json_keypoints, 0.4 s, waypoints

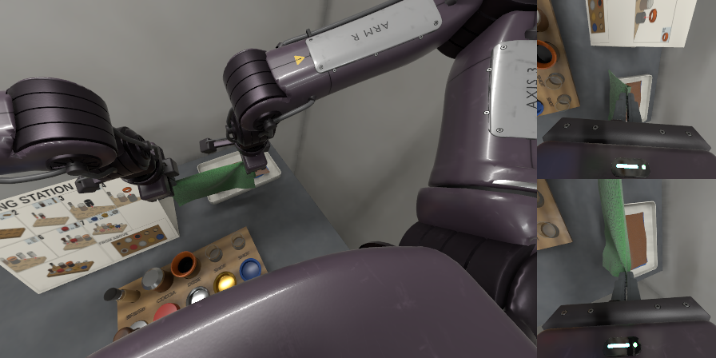R 460 -91 279, 42 0 -91, 91 1 42, 2. L 461 118 278, 42 0 -91, 91 1 42, 2. Base. Camera 123 -24 659, 54 -21 -81, -36 -93 0
{"right": {"points": [408.8, -90.5, 387.2, 449.7, -90.6, 273.8, 469.9, -90.4, 283.3]}, "left": {"points": [410.2, 118.4, 387.0, 470.8, 118.5, 282.9, 450.6, 118.4, 273.5]}, "base": [0.0, 0.0, 0.000]}

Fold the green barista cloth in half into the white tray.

{"right": {"points": [410.5, -91.7, 387.5, 450.2, -92.2, 273.7, 470.1, -92.1, 282.8]}, "left": {"points": [410.8, 117.7, 387.4, 469.7, 117.9, 282.4, 451.5, 117.8, 274.1]}, "base": [0.4, -0.7, 0.000]}
